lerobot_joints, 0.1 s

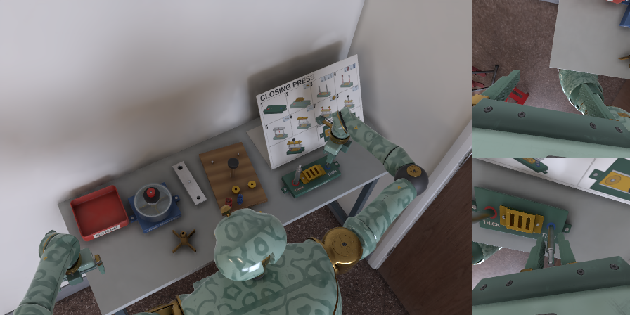R joints 104 77 -104 90 -118 96 132, 463 -503 93, -1 0 -100, 52 -85 0, 24. L joints 19 131 -14 130 143 -75 45, 335 399 231, 0 0 -100, 0 -100 0, 110. Torso joints 274. Base. Camera -220 235 1559, 47 -25 -85, -42 -91 3
{"right_j1.pos": 104.2, "right_j2.pos": 76.9, "right_j3.pos": -104.0, "right_j4.pos": 90.4, "right_j5.pos": -118.3, "right_j6.pos": 96.4, "right_j7.pos": 132.5, "right_grip.pos": 22, "left_j1.pos": 19.0, "left_j2.pos": 131.1, "left_j3.pos": -14.4, "left_j4.pos": 129.9, "left_j5.pos": 142.6, "left_j6.pos": -74.7, "left_j7.pos": 44.5, "left_grip.pos": 100, "t1.pos": 274.0, "forward.pos": 0.0, "left.pos": 0.0, "turn_left.pos": 0.0}

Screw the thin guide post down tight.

{"right_j1.pos": 104.4, "right_j2.pos": 77.1, "right_j3.pos": -104.4, "right_j4.pos": 90.7, "right_j5.pos": -118.5, "right_j6.pos": 96.1, "right_j7.pos": 105.3, "right_grip.pos": 22, "left_j1.pos": 19.0, "left_j2.pos": 131.1, "left_j3.pos": -14.4, "left_j4.pos": 129.9, "left_j5.pos": 142.6, "left_j6.pos": -74.7, "left_j7.pos": 44.5, "left_grip.pos": 100, "t1.pos": 274.0, "forward.pos": 0.0, "left.pos": 0.1, "turn_left.pos": 0.0}
